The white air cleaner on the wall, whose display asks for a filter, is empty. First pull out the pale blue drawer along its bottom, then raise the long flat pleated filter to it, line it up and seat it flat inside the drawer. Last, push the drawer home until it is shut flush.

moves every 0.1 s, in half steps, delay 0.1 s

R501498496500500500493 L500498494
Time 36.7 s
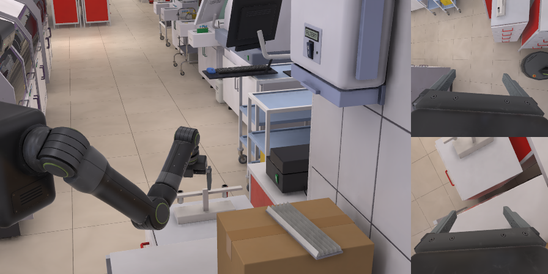C521 R482702669503595531599501487110e455684592 L285583729529588537519533407110e250565644

R521480483500500492500
R556450464500500477486
R574432451499500468500 L502498494
R577426447497500466479
R576426447498500464500
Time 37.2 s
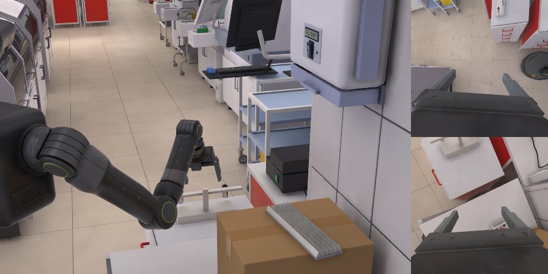C521 R494691661520593530598483487095e460682589 L285583729529588537519533407110e250565644

R574424446498502464493
R570422445495502465500
R568420445495502465493
R566420442497502466500
R565418442496504463493
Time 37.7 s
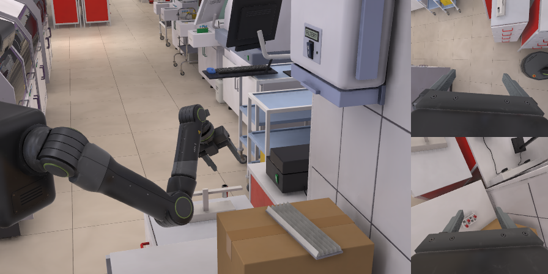C521 R514670647550582527586451487075e472675581 L285583729529588537519533407110e250565644

R563416441496504463500
R561416440496504463493
R559414440494504463500
R556412441494504463493
R552408442494504463500
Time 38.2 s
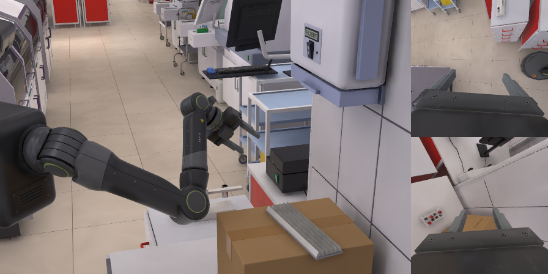C521 R531646631577560522564424487055e483666569 L285583729529588537519533407110e250565644

R550408441491504464494
R548408441492506462500
R544406442492506462493
R539406443491506464500
R537404442492506462493
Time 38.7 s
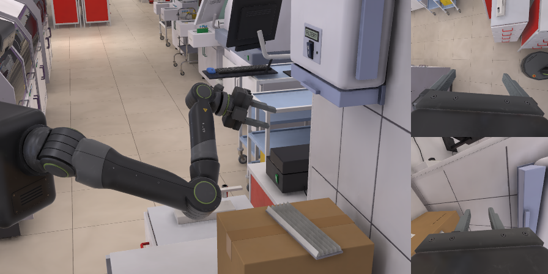C521 R544620616594531514533406492041e491654555 L285583729529588537519533407110e250565644

R535406443491506464500
R530408446491506466500
R523424457491506473500
R513448470493504481500
R504472485497502489500
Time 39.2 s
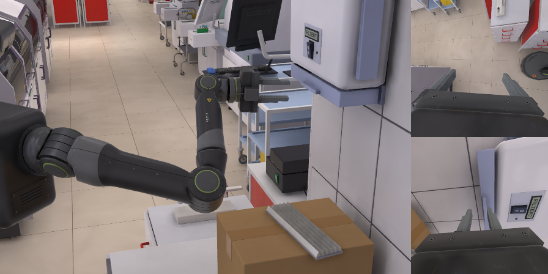C521 R553597603600503507503400499034e495641541 L285582728529588537519533407110e250565645

R500490494499502496497
R499498496500500500497
R499498498500500500497
hold
hold
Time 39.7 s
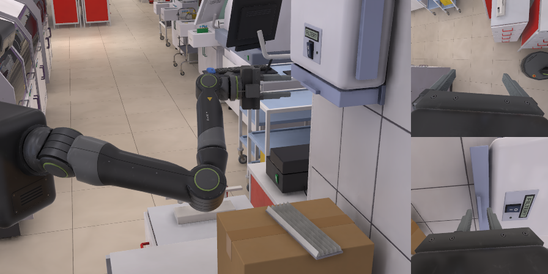C521 R553595602600500507500400500033e495639540 L286583729529588537519533407110e250565645

R499500496
hold
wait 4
R497498495
R496496493
hold
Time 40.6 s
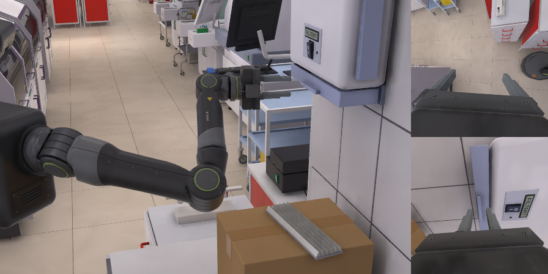C521 R553595602600500506500400500031e495639539 L286583729529588537519533407110e250565644

hold
R499500498
R504500499
R521500506
R536500512502500499500
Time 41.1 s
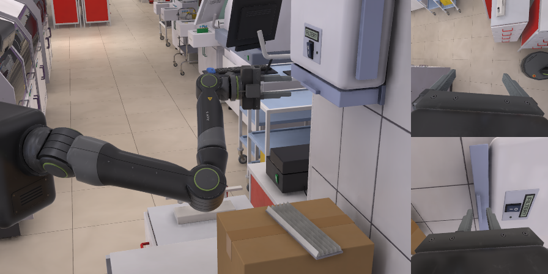C521 R554595601600500506500400500031e495639539 L285583729529588537519533407110e250565644

R536502512
R531502509500498500500
R524500505
R516498501
R509498498
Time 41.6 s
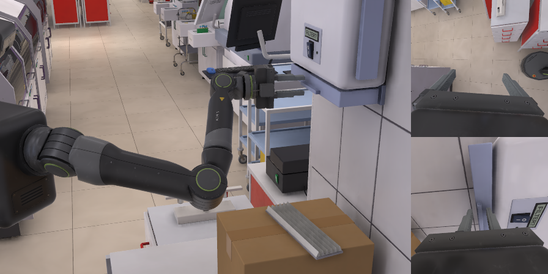C521 R563595605600500507500400500031e495641545 L286583729529588537519533407110e250565644

R504498499 L497500495
hold
hold
R499498498500500500469
hold
hold
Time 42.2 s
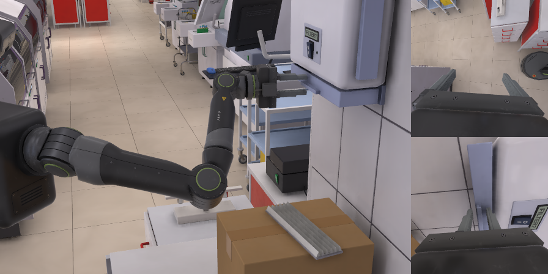C521 R565595605600500507500400500031e496641546 L286583729529588537519533407110e250565645

hold
hold
hold
hold
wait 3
R470500489
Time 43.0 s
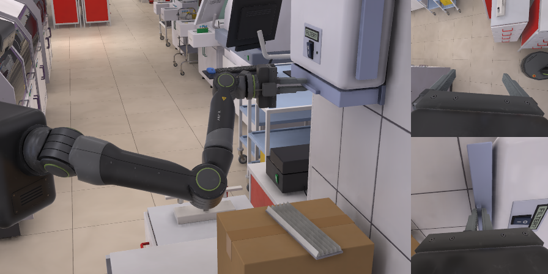C521 R565595605600500507500400500010e496641546 L286583729529588537519533407110e250565644

R442498484
R431498480
R431498480
R435498481
R440500483
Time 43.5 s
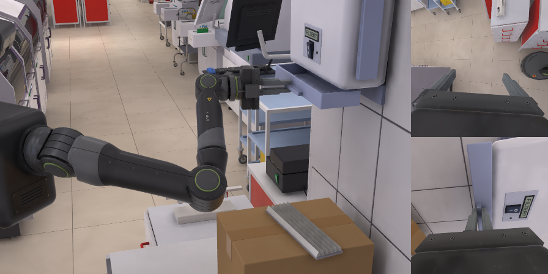C521 R551595602600500507500400500010e495639540 L286583729529588537519533407110e250565644

R452500486
R464500488
R476500491
R487500494
hold
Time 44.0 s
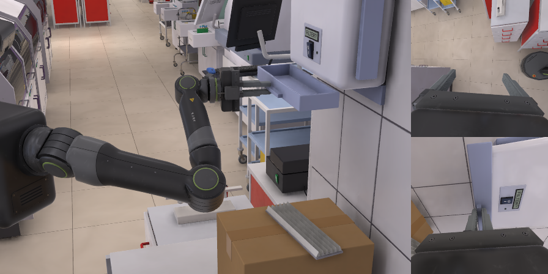C521 R539595599600500507500400500010e495637537 L285583729529588537519533407110e250565644

R497500495
hold
hold
R497500495500500500518
hold
hold
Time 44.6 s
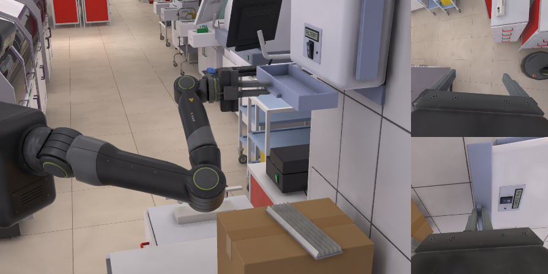C521 R539595599600500507500400500010e495637536 L286583729529588537519533407110e250565644

hold
hold
hold
R497500497
R473506494499498502500
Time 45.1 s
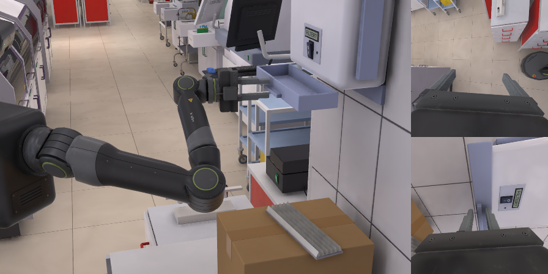C521 R539595599600500507500400500028e495637536 L285583728529588537519533407110e250565644

R449518490498496508507
R445538488492494514500
R451560490488492521514
R466574494486492527500
R484580498484492533521
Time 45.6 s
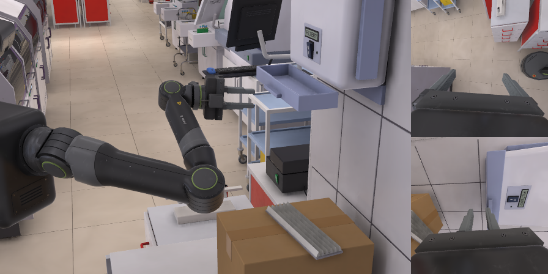C521 R527604598599511511510401506028e495636533 L285583729529588537519533407110e250565644

R501580498486494535500
R509576496486498535506
R514572496486498534500
R519570493488498534507
R523566492490498537500
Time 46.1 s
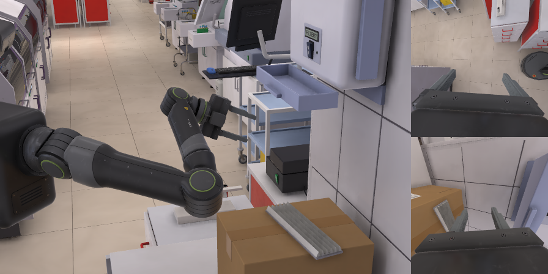C521 R527626598590543512540411520055e493636528 L286583729529588537519533407110e250565645

R524564490490498537507
R524564488490498535500
R525564486490498535506
R524564482491498537500
R523562479493498538507
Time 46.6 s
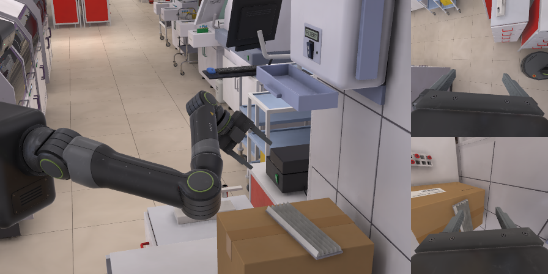C521 R535644596570571507567432529075e492636525 L285583729529588537519533407110e250565645

R522560475496496536500
R521558471496496534507
R520554466498496535500
R519552464500496537506
R520546458500496535500
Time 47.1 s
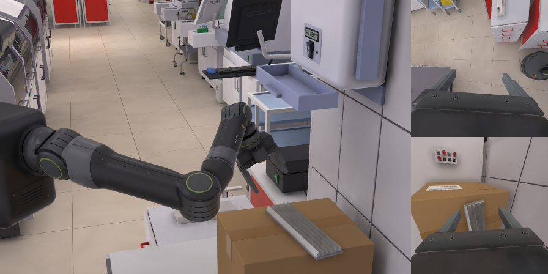C521 R541661589540591505585460534089e492635522 L286583728529588537519533407110e250565644

R524538453503496534507
R526524447507496535500
R529510442509498534507
R530494438513498529500
R530484440514500525500
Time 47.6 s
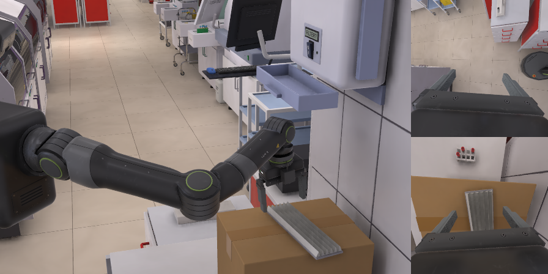C521 R549671576506599510593490537109e492634523 L286583729529588537519533407110e250565645

R522480452512500516500
R509486469508500509500
R501490484
R497494495500500500500
hold
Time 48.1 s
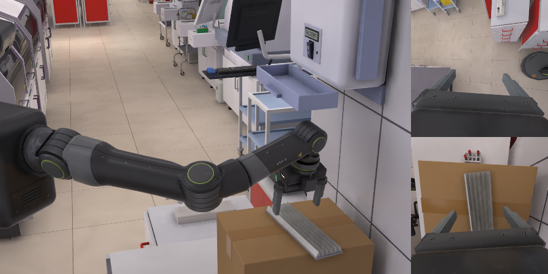C521 R554667565492598520593500537109e493630524 L286582728529588537519533407110e250565645

hold
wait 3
R496498499
hold
hold
R496518499
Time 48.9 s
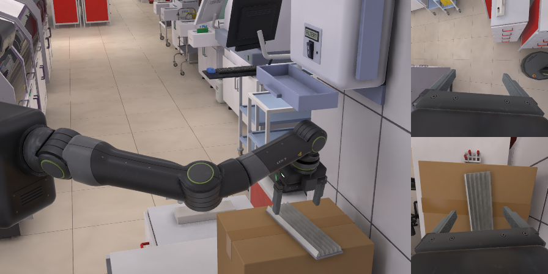C521 R554667565492598520593500537109e493630525 L286582728529588537519533407110e250565645

R498538499500500500497
R498542499
R498536499498498499500
R497528497
R495520496500500500494
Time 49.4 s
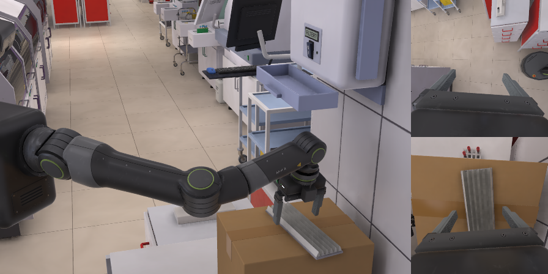C521 R554676565492598519593500537106e493634525 L286582728529588537519533407110e250565645

R496512499
R496506499
R496502499
hold
R498498499500500500460
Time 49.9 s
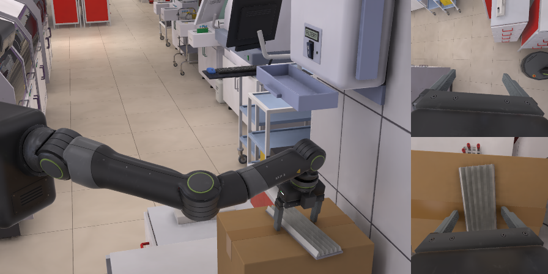C521 R554679565492598519593500538100e492636525 L286582728529588537519533407110e250565645

R496498499500500500460
R497498497500500500460
R497498497500500500460
R496498499500500500490
R496498499500500500490
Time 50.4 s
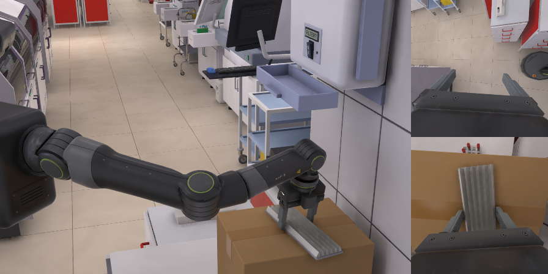C521 R554679565492598519593500537075e492636525 L286583728529588537519533407110e250565645

R496498499500500500490
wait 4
R499494525501516498500
R500492552500532500500
R497492562500538500500
R497496562501538498500
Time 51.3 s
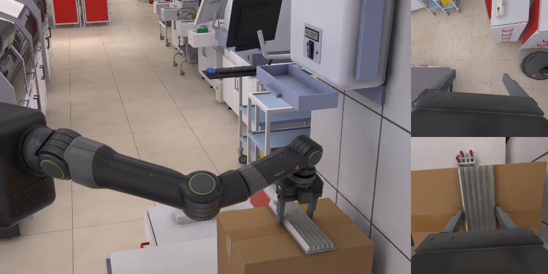C521 R554679573495598520597501522075e493637528 L286582728529588537519533407110e250565644

R498498560501536498500
R498496560502536501500
R498496558502536501500
R499498554500536500500
R498502549501532498500
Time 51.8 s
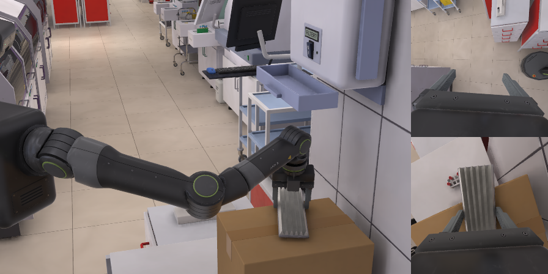C521 R555678590502598521599501487075e494642538 L286582728529588537519533407110e250565644

R499502541501526498500
R499500527500516500500
R496500513500510500500
R497500503
hold
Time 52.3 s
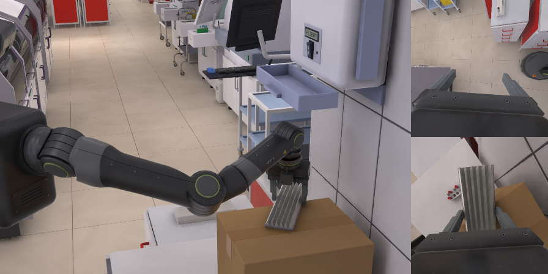C521 R555679599507598520595500469075e494645545 L286583729529588537519533407110e250565644

hold
hold
R498498499500500500521
hold
hold
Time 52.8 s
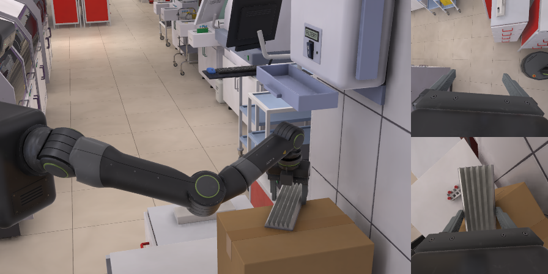C521 R555679599507598520595500469075e494646546 L286583729529588537519533407110e250565644

hold
hold
hold
R497496497
R496476501499500498500
R496454507497500495496
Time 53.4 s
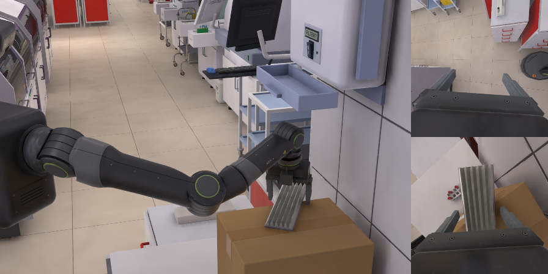C521 R555679598507598520595500469096e494646546 L286583728529588537519533407110e250565644

R492452514496498486500
R488466521491496479491
R487484525489498472500
R488496526488498468496
R491504523487498465500
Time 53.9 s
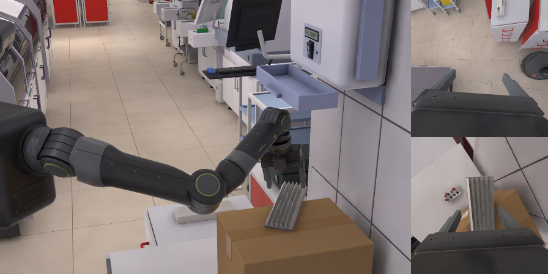C521 R553670603522597514594483471087e494646547 L286583729529588537519533407110e250565644

R493510517487500465495
R495514511489502466500
R494514507489502466495
R495514505489500466500
R495514503489500466495
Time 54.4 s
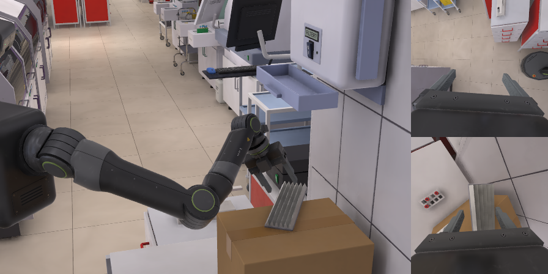C521 R551673608553585503583450475073e489658549 L286583729529588537519533407110e250565644

R494514498491502466500
R495512496491502464496
R493510494490502464500
R491508493490502464495
R490506491491502464500
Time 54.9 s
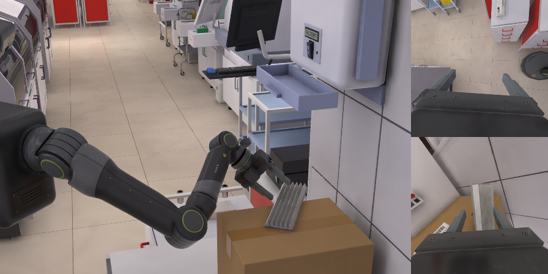C521 R550677609578563495561423480064e480673550 L285583729529588537519533407110e250565644

R487504488491502466495
R485502487489502466500
R482502489488502463496
R479502488488502463500
R477500487487502465495
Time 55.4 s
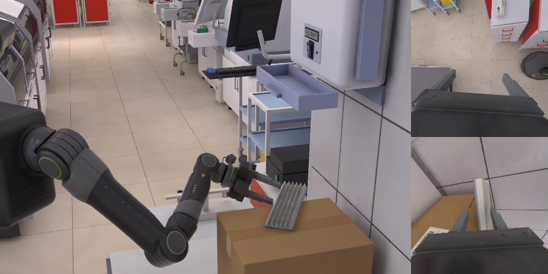C521 R546678606594532489531406488050e467687550 L285583729529588537519533407110e250565644

R476498489488502468500
R476498489488502470500
R481498493490500478500
R487498494494500486500
hold
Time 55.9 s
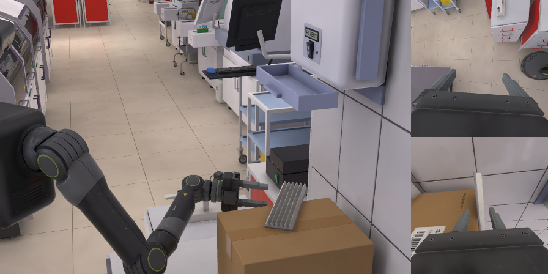C521 R540678604599504486503400499045e455696549 L285583729529588537519533407110e250565645

hold
hold
hold
hold
R502500494
R504500495
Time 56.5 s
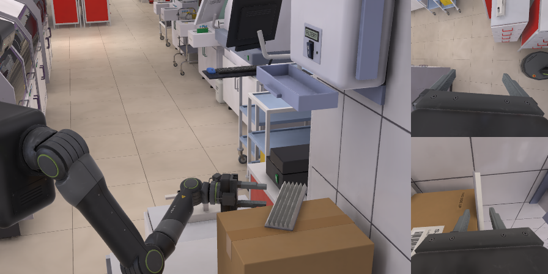C521 R539678604599500485500400500045e453696548 L285583729529588537519533407110e250565645

hold
hold
hold
R516498496
R533498495500498500495
R537500494
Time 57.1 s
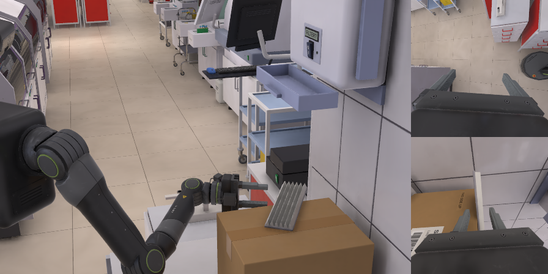C521 R541678604599500485500400500045e455696548 L285583729529588537519533407110e250565645

R533500493500500500491
R527500493
R520500495
R512498495
R507498496
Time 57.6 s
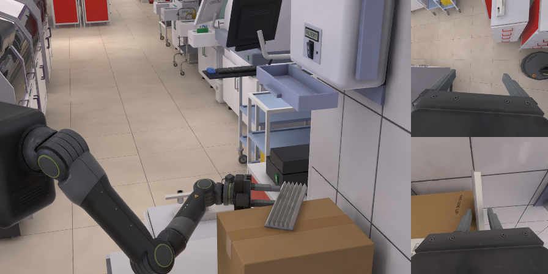C521 R549678603599500486500400500036e460692548 L286583729529588537519533407110e250565645

hold
hold
R499500496500500500464
hold
hold
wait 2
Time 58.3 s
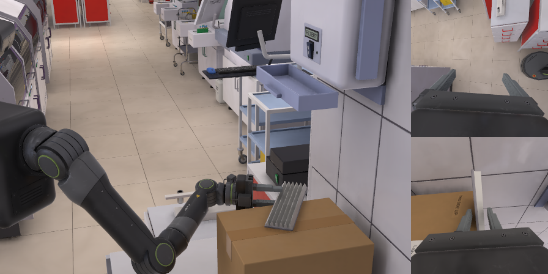C521 R550678603599500486500400500028e461692547 L285583729529588537519533407110e250565644

R501498498
hold
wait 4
R497498497
hold
R499500498
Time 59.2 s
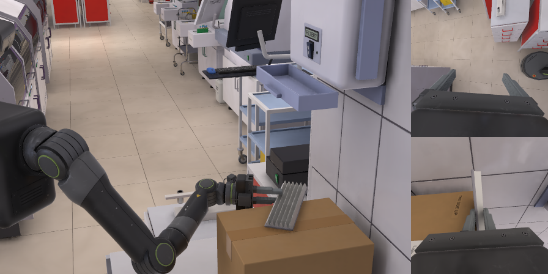C521 R550678603599500486500400500018e461692547 L285583729529588537519533407110e250565644

hold
hold
R499478504502498501500
R496456515502496501500
R489450538503494503500
R483452560507490504500
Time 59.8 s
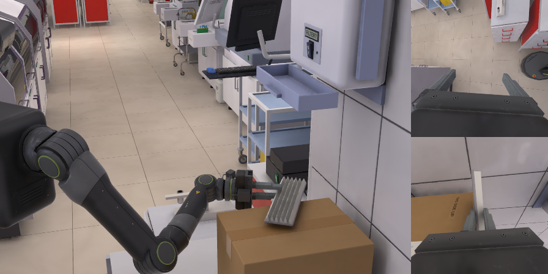C521 R550673605599501487501400500018e462691548 L285583729529588537519533407110e250565644

R476452578509486507500
R473452588509484507500
R470452591509482507500
R468450589509480507500
R469448587508480509500
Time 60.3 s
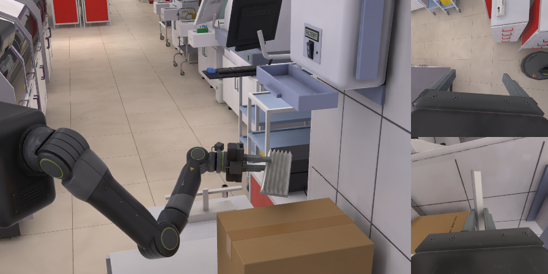C521 R543660627600507501507401493018e463689566 L285583729529588537519533407110e250565644

R468448584506480508500
R466444584506480508500
R466442584508480509500
R465440579506480508500
R464438575505480505500
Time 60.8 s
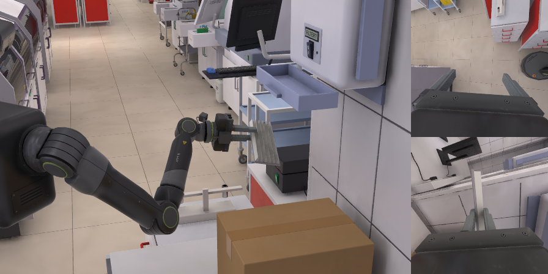C521 R534645652597514520517402488018e462682586 L285583729529588537519533407110e250565644

R463432571505478505500
R465426565505478505500
R465418557503480505500
R467412549501480504500
R471406535498482501500
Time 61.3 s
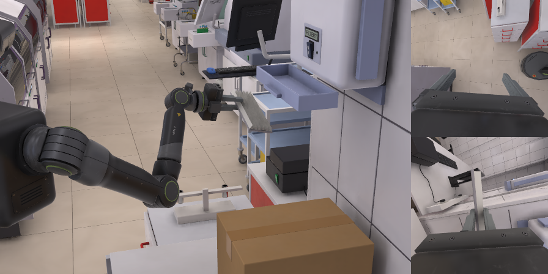C521 R524626672590518539524404489018e462670603 L285583729529588537519533407110e250565644

R475402522496482499500
R478398510495484496500
R482396497495486496500
R488398484494486498500
R492400471494486498500
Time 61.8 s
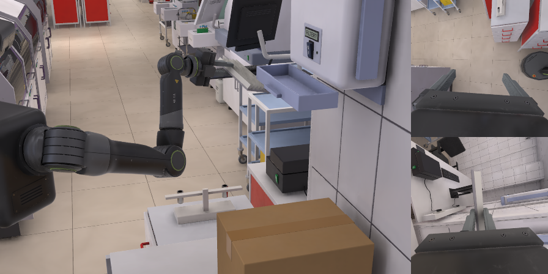C521 R516598678583519552524403497018e468651612 L285583729529588537519533407110e250565644

R499406454494490498500
R505416439494494498500
R514432423495498503500
R521446410496500505500
R527462404496504507500
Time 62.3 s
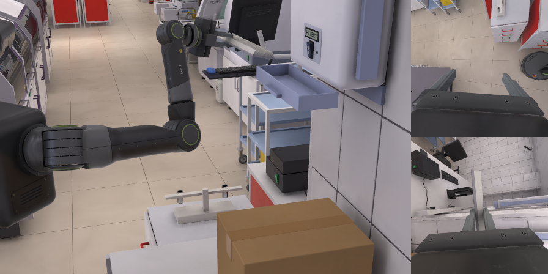C521 R517575665579522557524403505018e479630607 L285583729529588537519533407110e250566644

R531474399497508510500
R535484398497510512500
R536490396495510511500
R538496396493510510500
R542502396492510512500
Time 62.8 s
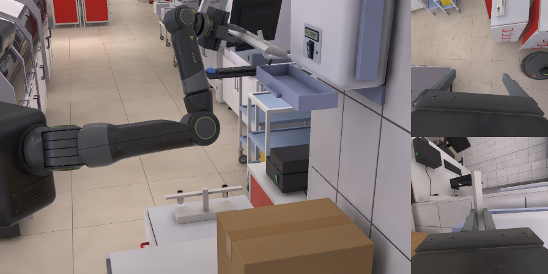C521 R525568638580532551533406506018e492618586 L285583729529588537519533407110e250566644

R546506399492510514500
R547510401490508514500
R545514407489508516500
R541516414491508516500
R529514435494506513500
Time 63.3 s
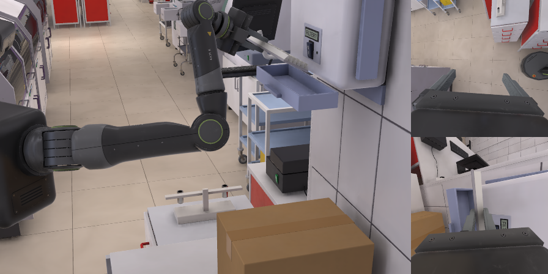C521 R538570612579546541546412511018e498611560 L286583728529588537519533407110e250565644

R518508459495504509500
R507504481
hold
hold
hold
